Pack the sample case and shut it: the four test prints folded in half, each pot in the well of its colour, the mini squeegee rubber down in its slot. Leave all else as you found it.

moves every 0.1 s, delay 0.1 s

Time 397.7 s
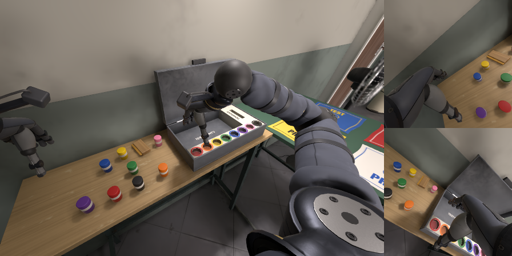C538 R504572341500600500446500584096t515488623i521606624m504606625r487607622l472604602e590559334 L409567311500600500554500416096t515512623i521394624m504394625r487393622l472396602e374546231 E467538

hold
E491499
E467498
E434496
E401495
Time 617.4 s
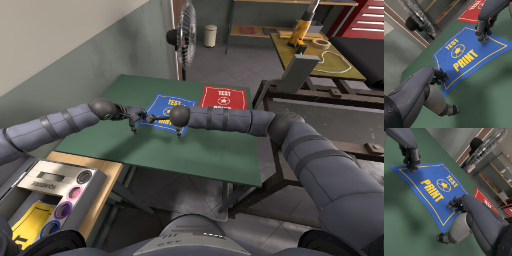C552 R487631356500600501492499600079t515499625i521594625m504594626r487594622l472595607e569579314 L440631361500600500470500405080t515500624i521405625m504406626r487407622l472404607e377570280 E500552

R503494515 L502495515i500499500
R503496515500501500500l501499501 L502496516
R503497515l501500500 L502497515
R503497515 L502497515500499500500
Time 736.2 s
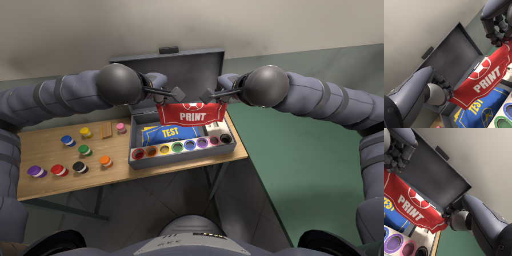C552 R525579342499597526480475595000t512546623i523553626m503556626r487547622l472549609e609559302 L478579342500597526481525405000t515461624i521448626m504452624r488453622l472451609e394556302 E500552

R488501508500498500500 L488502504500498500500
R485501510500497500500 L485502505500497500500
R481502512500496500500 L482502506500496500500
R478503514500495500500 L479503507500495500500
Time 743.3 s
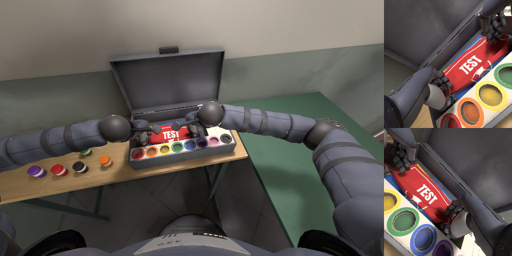C552 R502624342501600495461505592020t515529624i521565625m504564625r487565621l472566609e591579307 L455624333501600495501495400020t515471624i521436625m504435625r488435622l473433609e378571281 E500552

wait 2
R500499499499500500500 L500499499499500500500
R500498499497500499500 L500498499498500499500
R500497499496500499500 L500496499496500499500
R500495498495500499500 L500495499495500499500
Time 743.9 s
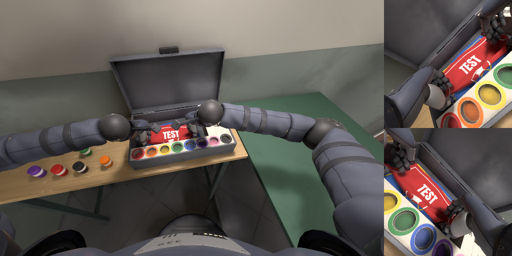C552 R502623342502600492461508592020t515529624i521565625m504564625r487565621l472566609e591579308 L455623332502600492501492400020t515471624i521436625m504436625r488435622l473433609e378571281 E500552

R500493498495500499500 L501493498496500499500
R501492498 L501492498497500499500
R501492498498500500500 L501492497498500500500
R501491498 L501491497
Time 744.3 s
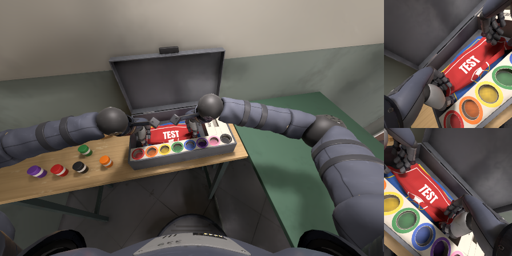C552 R502620341503599487462513591020t515529624i521565625m504564625r487565621l472566609e590577309 L455620331503599487501487401020t515471624i521436625m504436625r488435622l473433609e378569282 E500552

R501490498 L501489498
R501489498 L500489498
R500488499502501500500 L500489499501500500500
R500487499504500500500 L500488500503500500500
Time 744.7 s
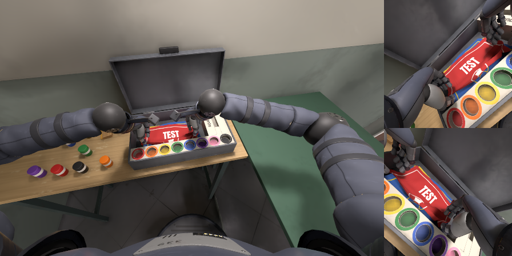C552 R503616340502599486462513591020t515529624i521565625m504564625r487565621l472566609e590576309 L456616330503599487501487401020t515471624i521436625m504436625r488435622l473433609e378568283 E500552

R499486500505500501500 L500486501505500501500
R500485502506500501500 L500485502506500502500
R500486502506500501500e503492501 L500486502506500501500
R500488502505500501500 L500488502505500501500
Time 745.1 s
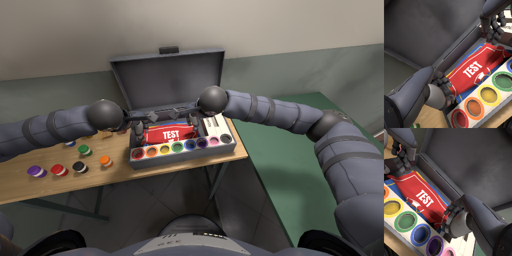C552 R503609341501600496462504592020t515529624i521565625m504564625r487565621l472566609e591573310 L455610331501600496501496400020t515471624i521436625m504436625r488435622l473433609e378566283 E500552

R499491502504500501500 L499490501504500501500
R500493502503500501500 L500493501503500501500
R500496501 L500496501
hold
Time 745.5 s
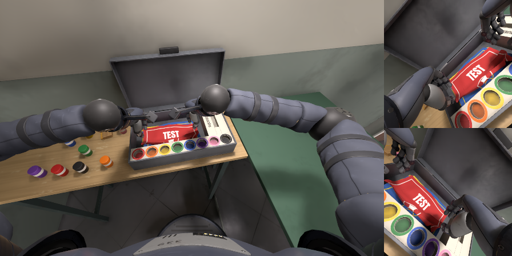C552 R502606342500600500462500592020t515529624i521565625m504564625r487565621l472566609e592572310 L455607332500600500501500400020t515471624i521436625m504436625r488435622l473433609e378565283 E500552

hold
hold
R500501501498501499500 L497499499
R499502503496501499500 L495498498500499500500
R498504505495501498500 L492497498
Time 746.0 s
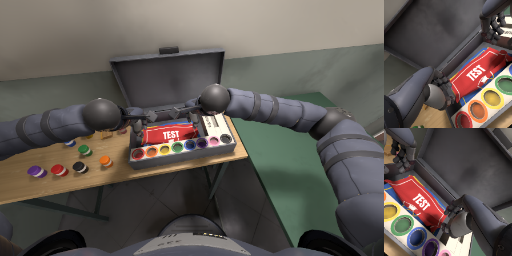C552 R502607342500600499462501593020t515529624i521565625m504564625r487565621l472566609e591571310 L455606332500600500501500400020t515471624i521436625m504436625r488435622l473433609e378565283 E500552

R497505506493502497500 L490496497500498500500
R497507507490503496500 L487495496500497500500
R497508509489503496500 L485495495500497500500
R497509509489503496500 L484495495500497500500
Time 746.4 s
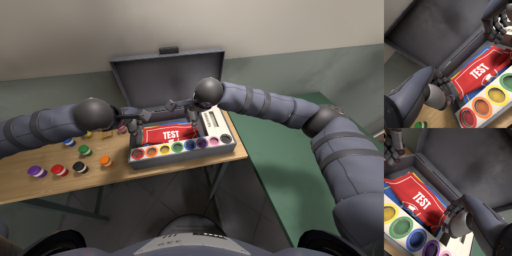C552 R501609344505599485466515593020t515529624i521565625m504564625r487565621l472566609e585571313 L450604331500600500505500400020t515471624i521436625m504436625r488435622l473433609e374563277 E500552

R497509509488503496500 L484494495500497500500
R497509509488503496500 L484494495500497500500
R498510508489503496500 L484496495500496500500
R498515507490502496500 L481497495500496500500
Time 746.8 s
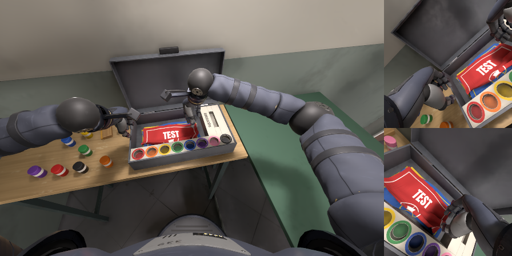C552 R500613347509595470471531590020t515529624i521565625m504564625r487565621l472566609e580571315 L444602329500600500509500400020t515471624i521436625m504436625r488435622l473433609e371561272 E500552

R498520506491502497500 L479498493500495500500
R498522504492502498500 L478499493500495500500
R499520502493502498500 L479500493500495500500
R500514497495502499500 L481501493500496500500
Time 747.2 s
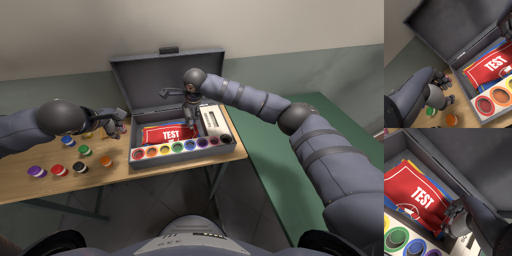C552 R500621349513588455476547585020t515529624i521565625m504564625r487565621l472566609e572574316 L434601326500600500516500401020t515471624i521436625m504436625r488435622l473433609e366557260 E500552

R502508491498501499500e502500500 L482501493500496500500
R503502487e507500499 L484502494500496500500
R503498486500500500500e508501498 L486502494500497500500
R503496486 L487502495500497500500
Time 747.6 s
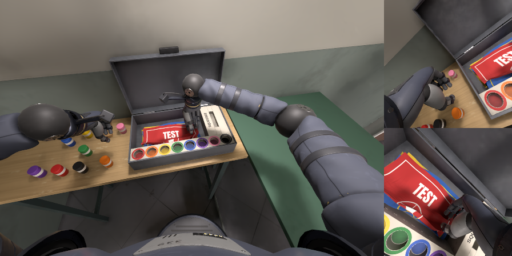C552 R500624346513587452477550584020t515529624i521565625m504564625r487565621l472566609e573574315 L427602323500600500522500402020t515471624i521436625m504436625r488435622l473433609e364555253 E500552

R503494488 L488502495500497500500
R502492490 L489503495
R501490492 L490503495500498500500
R501489493501500500500 L490503495500498500500
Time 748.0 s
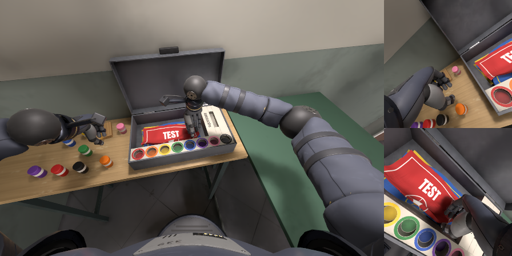C552 R501621341513587452477550584020t515529624i521565625m504564625r487565621l472566609e576574315 L421603321500600500526500403020t515471624i521436625m504436625r488435622l473433609e363552245 E500552

R502488495502500500500 L490502496500498500500
R501486497504499501500 L491502496500498500500
R501485499506499502500 L492503496500498500500
R501483499507499502500 L492503496500498500500
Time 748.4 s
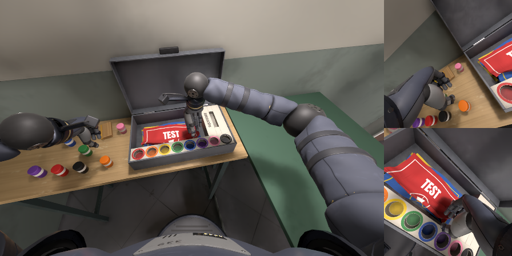C552 R502616339512589456476546586020t515529624i521565625m504564625r487565621l472566609e579572315 L417605319500600500529500404020t515471624i521436625m504436625r488435622l473433609e363550241 E500552

R501483499508498502500 L491503497500498500500
R501484499507498502500 L491503497500498500500
R501486500506499502500 L492502497500498500500
R500489500505499502500 L494502498
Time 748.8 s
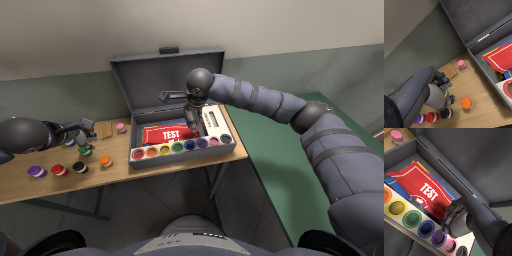C552 R502610339511593465473536589020t515529624i521565625m504564625r487565621l472566609e581570314 L413606318500600500531500405020t515471624i521436625m504436625r488435622l473433609e363549238 E500552

R500492500503499501500 L495502498
hold
R500499500501500500500
hold
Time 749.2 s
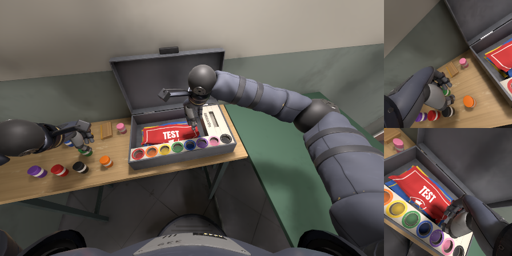C552 R502606339509595470472531591020t515529624i521565625m504564625r487565621l472566609e582568314 L411606317500600500532500405020t515471624i521436625m504436625r488435622l473433609e363547235 E500552

hold
R506499501
R513498501502500501500
R520496502503500502500
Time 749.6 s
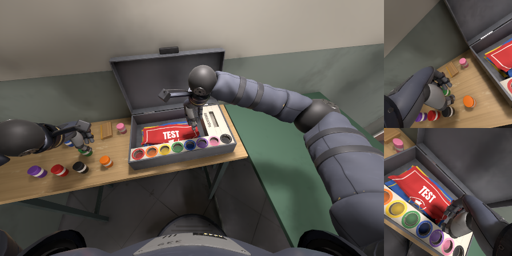C552 R503606339509595471472531591020t515529624i521565625m504564625r487565621l472566609e583568314 L411607317500600500532500405020t515471624i521436625m504436625r488435622l473433609e363547235 E500552

R526495503504499502500
R533494504505499501500e534495486
R538494504506499502500e539494481
R540493504506498502500
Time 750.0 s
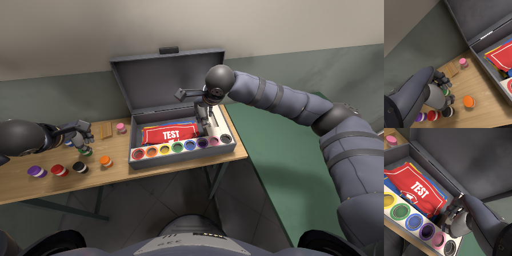C552 R515604341507597478470523593020t515529624i521565625m504564625r487565621l472566609e599567307 L411606317500600500532500405020t515471624i521436625m504436625r488435622l473433609e363547235 E500552

R541494504506498502500
R541495504505499502500
R541497504505499501500
R541498504504499501500
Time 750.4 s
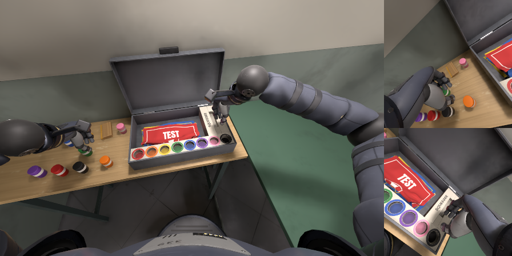C552 R533602343504599487468514594020t515529624i521565625m504564625r487565621l472566609e615566295 L411606317500600500532500405020t515471624i521436625m504436625r488435622l473433609e363547235 E500552

R541499503503499501500
R541500503503499501500
R541500504503499501500
R541500503503500501500
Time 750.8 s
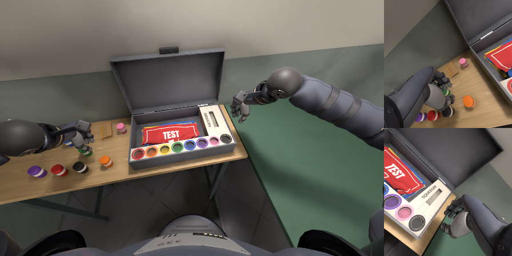C552 R551601345503600492466508594020t515529624i521565625m504564625r487565621l472566609e627564281 L411606317500600500532500405020t515471624i521436625m504436625r488435622l473433609e363547235 E500552

R541500503503500501500
R541499503503499501500
R540500504503499501500
R535500503503499501500
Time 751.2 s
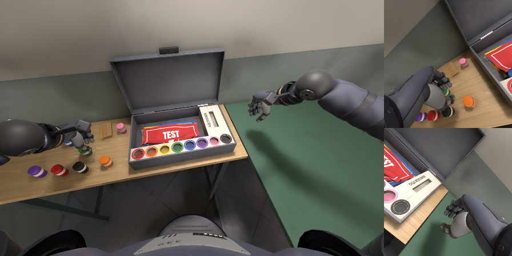C552 R569601347501600497465504594020t515529624i521565625m504564625r487565621l472566609e634561268 L411606317500600500532500405020t515471624i521436625m504436625r488435622l473433609e363547235 E500552

R529500502502500501500
R521500502502500501500
R515500502
R508500501
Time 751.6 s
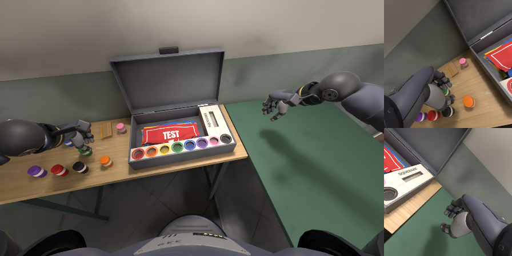C552 R580602348500600500464500593020t515529624i521565625m504564625r487565621l472566609e637559261 L411606317500600500532500405020t515471624i521436625m504436625r488435622l473433609e363548235 E500552

hold
R500500500
hold
hold
Re500494501
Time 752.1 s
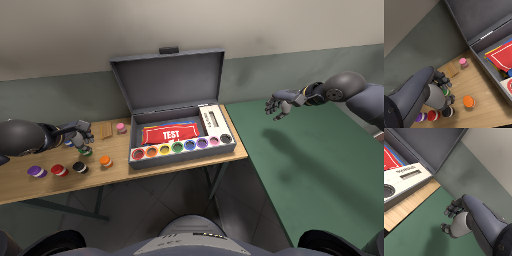C552 R581601348500600500464500593020t515529624i521565625m504564625r487565621l472566609e637559260 L411606317500600500532500405020t515471624i521436625m504436625r488435622l473433609e363548235 E500552

Re500493500 L500501500e500499502
R500501500e500493499 Le500495503
Re500492499 Le500492503
Re500489499 Le500488504
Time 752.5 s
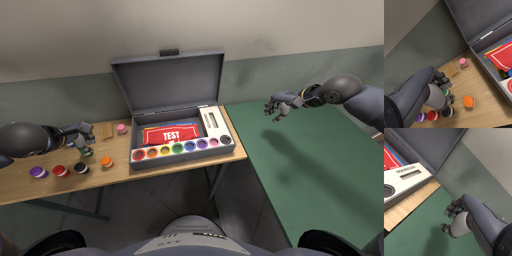C552 R581604348500600500464500593020t515529624i521565625m504564625r487565621l472566609e637559260 L411609317500600500532500405020t515471624i521436625m504436625r488435622l473433609e363549236 E500552

Re500488499 Le500487505
Re500490500 L500500500500499500500e500489505
Re500489499 Le500486506
Re499485500 Le500483506
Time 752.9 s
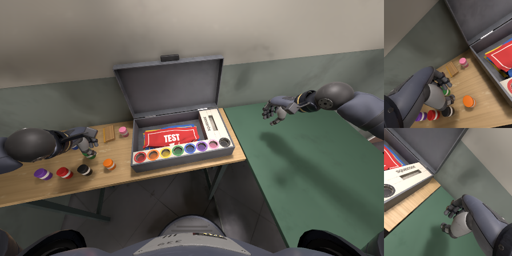C552 R581610348500600500464500593020t515529624i521565625m504564625r487565621l472566609e637560260 L411615317500600500533500406020t515471624i521436625m504436625r488435622l473433609e363550237 E500552

Re499484500 Le500484506
Re499484500 Le500484507
Re499484501 Le500484507
R500500500e499485501 Le500485507
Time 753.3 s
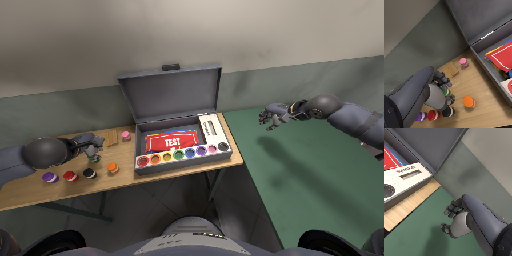C552 R581620348500600500464500593020t515529624i521565625m504564625r487565621l472566609e636562261 L412625317500600500533500406020t515471624i521436625m504436625r488435622l473433609e363552241 E500552

Re499485501 Le500486507
Re499485501 Le501486507
Re499487501 Le501488507
R500499500e499490501 Le501491505
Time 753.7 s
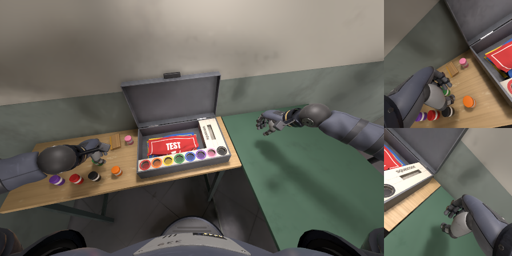C552 R581628348500600500464500593020t515529624i521565625m504564625r487565621l472566609e636565261 L411633317500600500533500406020t515471624i521436625m504436625r488435622l473433609e363555243 E500552

Re499494501 L500499500e500494503
Le500496502
hold
hold
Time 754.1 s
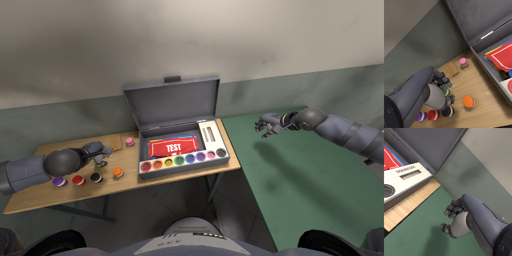C552 R581631348500600500464500593020t515529624i521565625m504564625r487565621l472566609e636566261 L411636317500600500533500406020t515471624i521436625m504436625r488435622l473433609e363555245 E500552

hold
Lt500501501i500498501
Lt500509502i501489503m500495502r500504498l500501500
Lt500523503i501478503m501481503r501518486l503511495
Lt500533500i502467499m502469502r502525467l507526479
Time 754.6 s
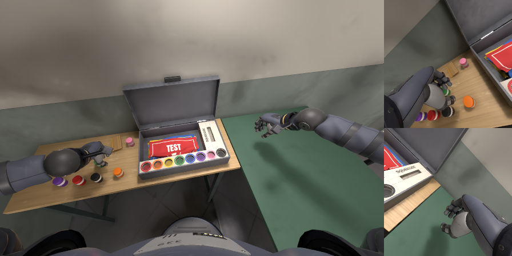C552 R581631348500600500464500593020t515529624i521565625m504564625r487565621l472566609e636565261 L411636317500600500533500406029t515475625i521429627m504433626r488438621l473434609e363555245 E500552

Lt500533497i502470497m502466499r502520454l506526464
Li502480496m502475497r501506463l503515459
Li501491498l501504473
Lr500500494l500499489
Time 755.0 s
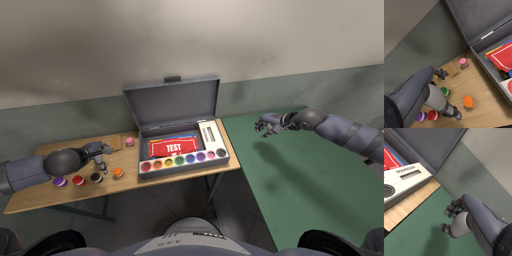C552 R581631348500600500464500593020t515529624i521565625m504564625r487565621l472566609e636565261 L411636317500600500533500406096t515511623i524394624m506395626r490460571l479462565e363555245 E500552

Lr500501496l501500497
L499500499t500489501i500507501m500508500r500500496l500499497
L497501498t500484501i500513501m500512500
L495501497t500485501m500512500
